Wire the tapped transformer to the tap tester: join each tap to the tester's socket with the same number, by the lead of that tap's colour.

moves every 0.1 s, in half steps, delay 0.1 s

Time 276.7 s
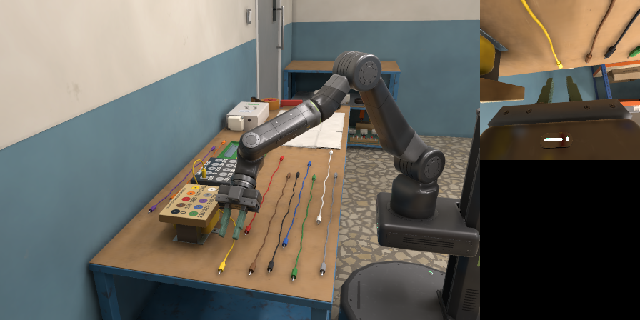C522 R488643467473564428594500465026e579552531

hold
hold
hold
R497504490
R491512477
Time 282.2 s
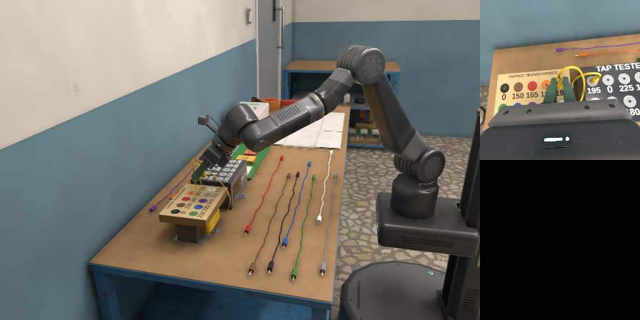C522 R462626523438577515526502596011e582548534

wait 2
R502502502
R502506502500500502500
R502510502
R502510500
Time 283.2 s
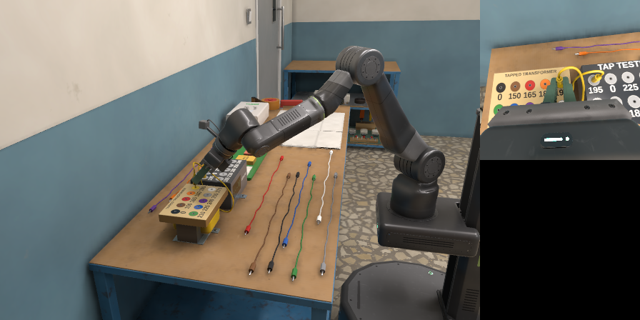C522 R462629523437576515526503596011e581549534

hold
R502512502
R502522502
R502528502
R502530502
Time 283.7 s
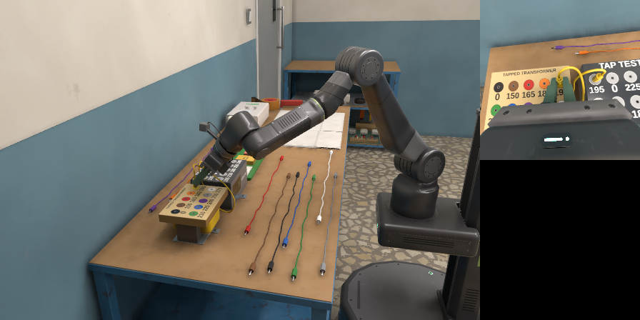C522 R462631523437576515526503596011e581549534

R502526502
R502522502
R502508502
R502496502
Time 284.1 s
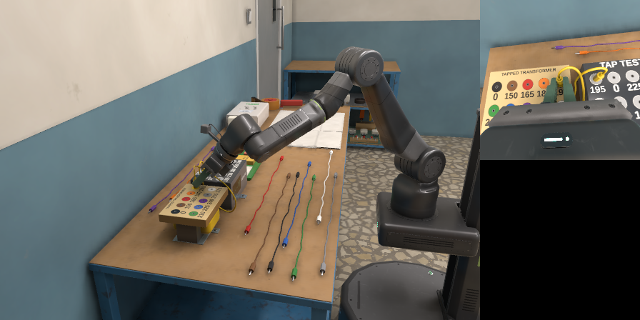C522 R462632523436575515526503597011e580550534

R502492502
hold
hold
R504496501
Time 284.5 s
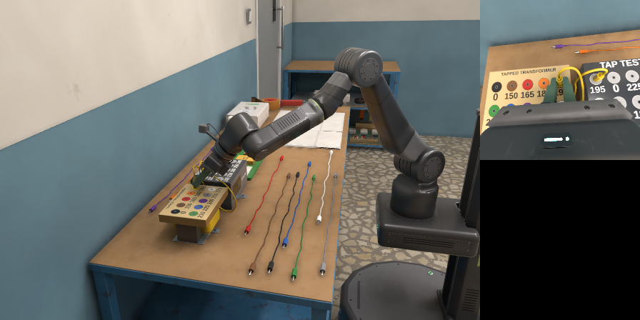C522 R462632523438577515526502596011e580550534

hold
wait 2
R504496501500500500515
hold
hold
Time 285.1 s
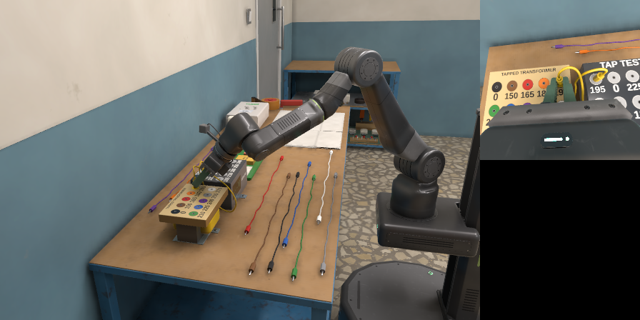C522 R462632523437576515526503596011e581549534

hold
hold
hold
hold
R510486499
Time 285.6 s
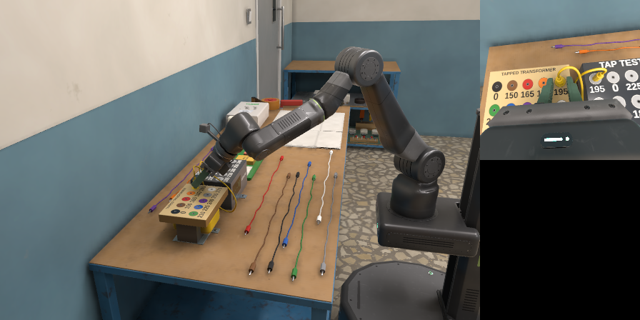C522 R463632523437577515526503596026e581549534

R520470496
R537450491
R551438490498502498500
R559434489491506495500
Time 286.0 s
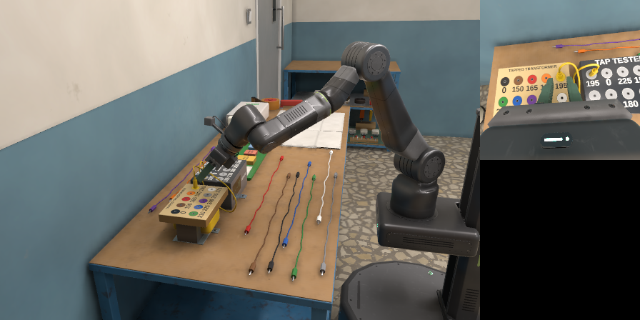C522 R468624522437577515526503596026e585546534

R559440491485512490497
R553454491474522485500
R548468494465528480500
R546482494461532477500
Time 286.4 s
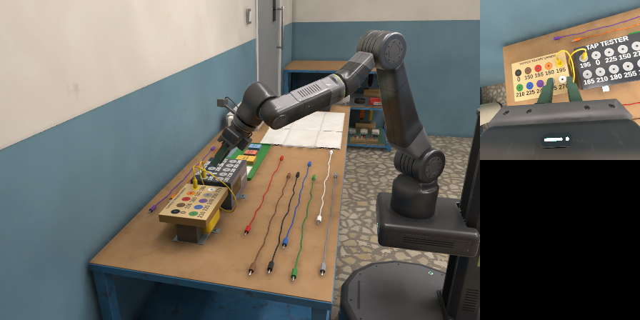C522 R480613520446583510539514591026e596539537

R548492496461532475500
R546502496461532475500
R544508497459532477500
R542518499459532475500
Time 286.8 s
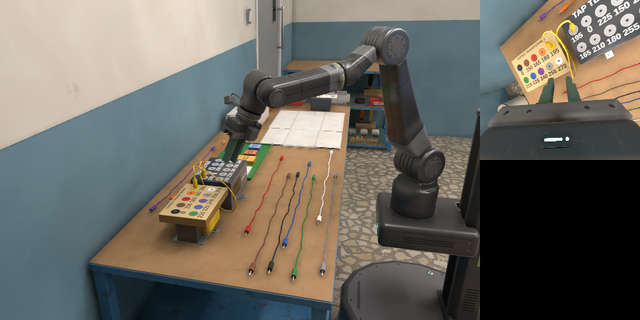C522 R489612518462592495562530572023e599537540

R540524499459532475500
R534528498459532475500
R530528496461532477500
R526532495461532477500
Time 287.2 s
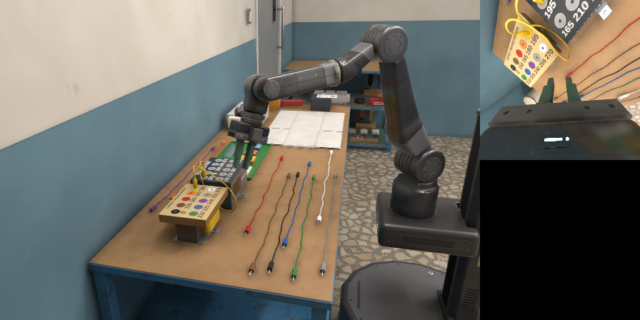C522 R497618517475593473583535544023e600536545

R524532495459534475500
R522532495459534475500
R519532494459532477500
R515534492459532477500
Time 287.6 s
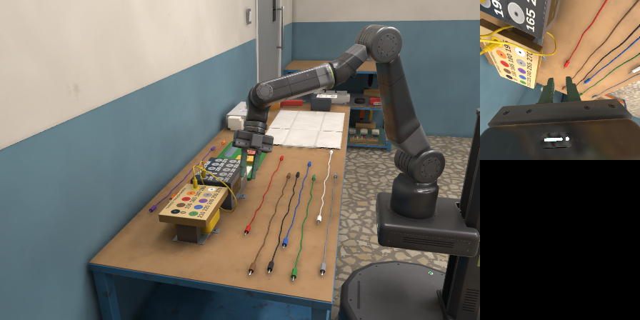C522 R501625516482585451596527511023e597536549

R513534492461532477500
R511536491463530476500
R509540489465528480500
R505548489472520485500
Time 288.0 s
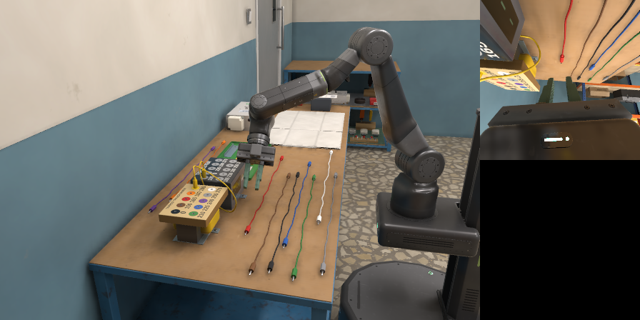C522 R504633514482571432598509483023e593538552

R504548487483514490500
R503540490491506495500
R505526493
R502512498500500500500
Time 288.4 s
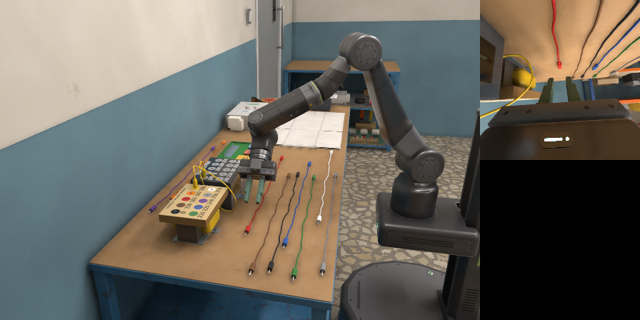C522 R504642511480564426597500474023e586542553

hold
R502498500
hold
R502500500
R499502490
R496506480
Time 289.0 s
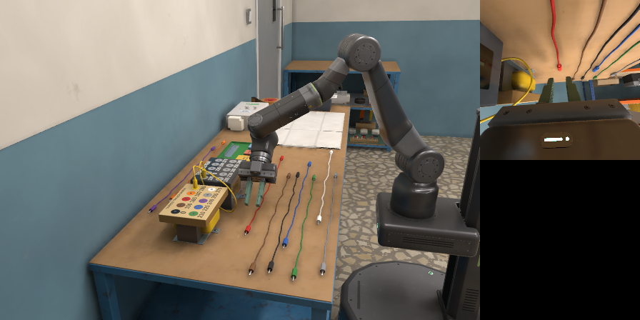C522 R504644511480564426597500474023e585542553

R492514467
R489524457
R489530459
R492532467
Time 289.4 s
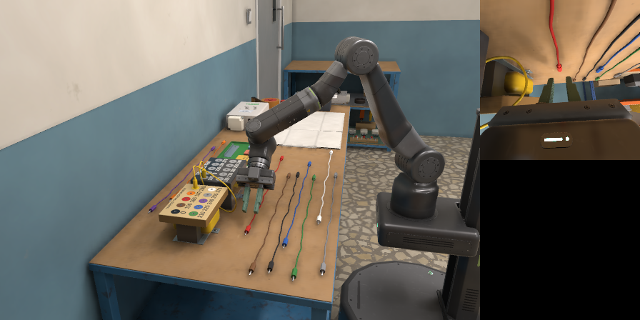C522 R502648504480564426597500474023e582545550

R495532478
R498530486
R499522494
R502514498
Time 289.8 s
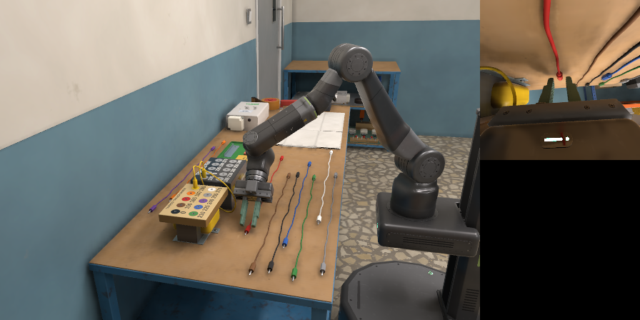C522 R500655499480564426597500474023e577549547

R502506502
hold
R502502502
R502502502500500500477
hold
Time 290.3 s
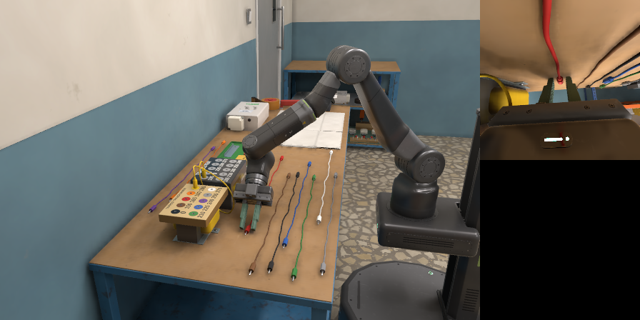C522 R500657498480564426597500474023e576550546

hold
hold
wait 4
R504488503504498501500
R509470505509494505500
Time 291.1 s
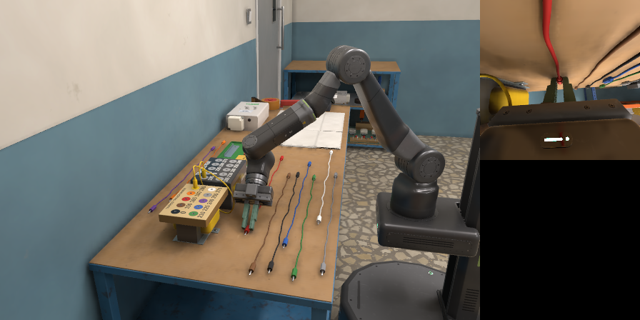C522 R500657498480564426597500474011e576550546

R515448508517486510500
R518436512526478515500
R514434516533472520500
R510440519537470522500
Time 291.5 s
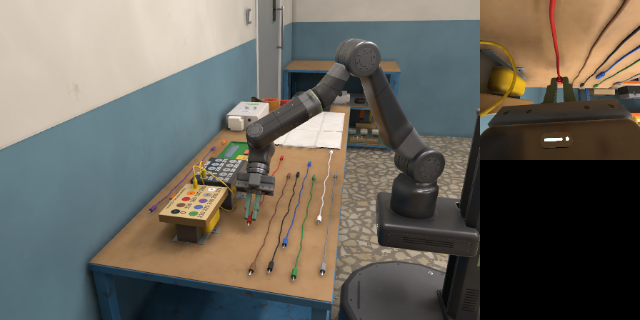C522 R503647500482571432598509484011e584544546

R507442521541468523500
R503442524541468523500
R501442526541468523500
R498442529541466523500
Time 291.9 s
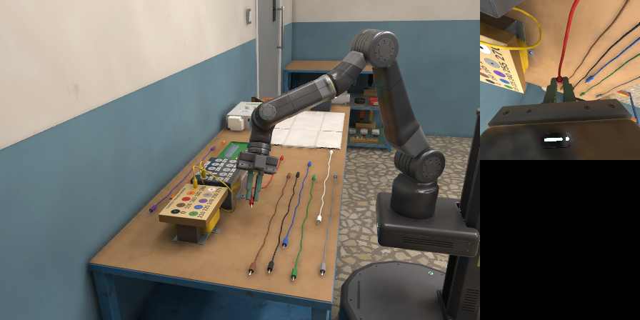C522 R504635504483586451596526513011e595538544

R494444533541466523500
R490446535539468523500
R487446538539468523500
R483446540541468523500
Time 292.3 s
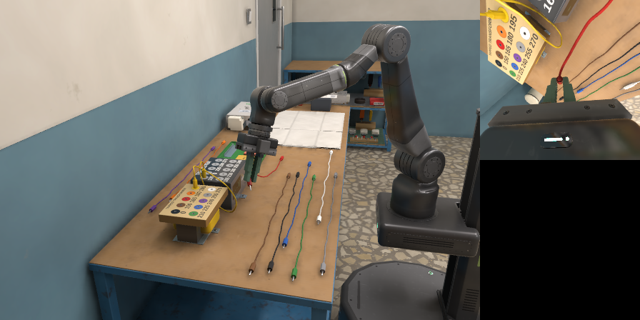C522 R502623511477594474583533545011e601535543

R479450543541466523500
R475454545541466523500
R470462550539468525500
R466470551539468525500
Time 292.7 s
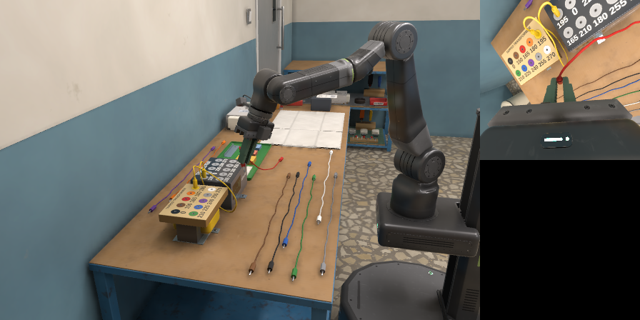C522 R498612520464593496563527573011e605533543

R460480551541468523500
R458494552541468523500
R457514546535470522500
R461534539529476519500
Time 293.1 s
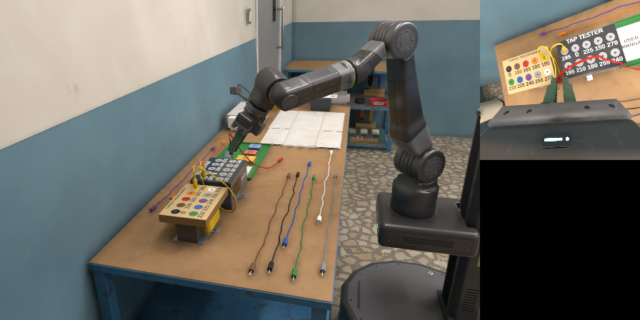C522 R489608531448584512539511592011e606533544

R466552531518486512500
R474560521509494505500
R485554512
R493542505500498502500
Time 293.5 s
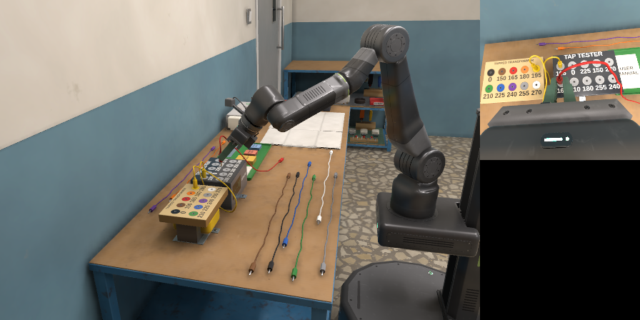C522 R482617537439577517527500596011e599536543

R498528502
R500514502
hold
hold
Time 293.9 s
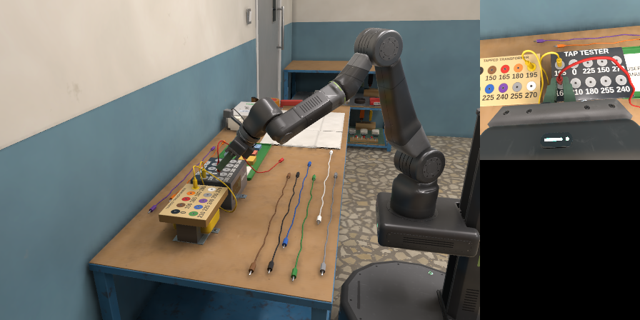C522 R480625538438577517526500597011e596538543

hold
R504502501
R504506501500502500500
R502510502
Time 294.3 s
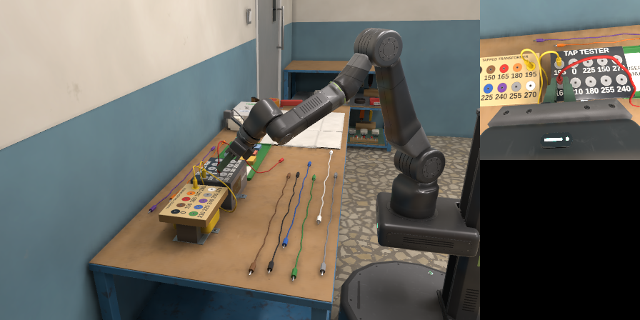C522 R480626538438577517526500597011e595538543

R502512500
R502516502
R502518502
R502520502
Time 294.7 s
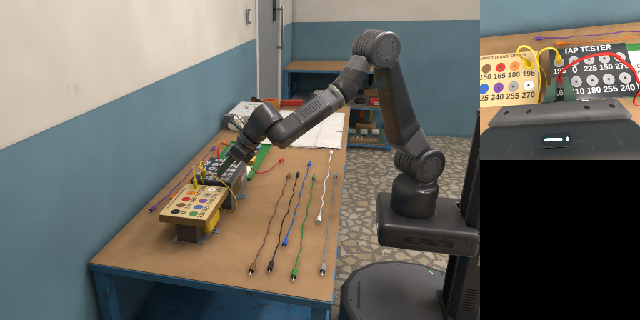C522 R480629538438577517526500596011e594539542

R502524502500500500500
R502526502
R502532502
R502526502
